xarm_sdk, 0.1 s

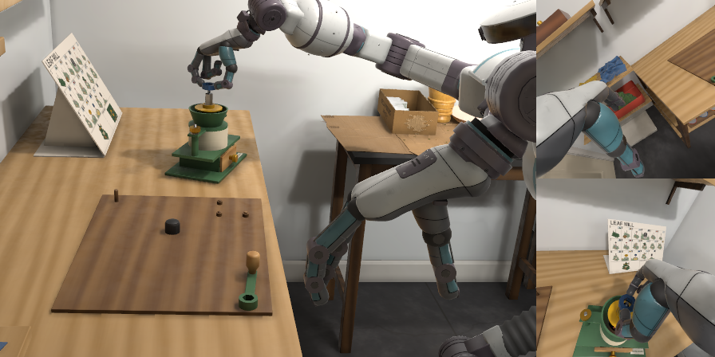R 783 -498 217, 15 25 -96, 82 -57 -2, 18, tips 25 32 133, 25 84 135, 9 56 78. L 546 602 289, 0 0 -100, -100 0 0, 119, tips 21 13 152, 30 -130 154, 6 -130 154. Base. Camera 714 1248 665, -5 -93 -37, -100 4 5
right.set_servo_cartesian([783.1, -498.0, 217.1, -178.8, -17.0, 55.1])
right.set_gripper_position(129)
right.move_thumb(24.6, 31.5, 133.2)
right.move_index(25.5, 84.2, 134.8)
right.move_middle(8.9, 55.6, 78.1)
left.set_servo_cartesian([545.9, 601.9, 289.5, -180.0, 0.0, -90.0])
left.set_gripper_position(850)
left.move_thumb(21.4, 13.5, 151.9)
left.move_index(29.9, -129.6, 153.6)
left.move_middle(5.7, -130.1, 154.5)
base.move(0.0, 0.0, 0.0)

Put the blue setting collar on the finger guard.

right.set_servo_cartesian([784.5, -497.2, 208.8, -178.8, -17.0, 55.4])
right.set_gripper_position(21)
right.move_thumb(24.4, 39.5, 130.0)
right.move_index(26.5, 75.0, 131.6)
right.move_middle(8.9, 55.7, 78.1)
left.set_servo_cartesian([546.2, 602.1, 289.5, -180.0, 0.0, -90.0])
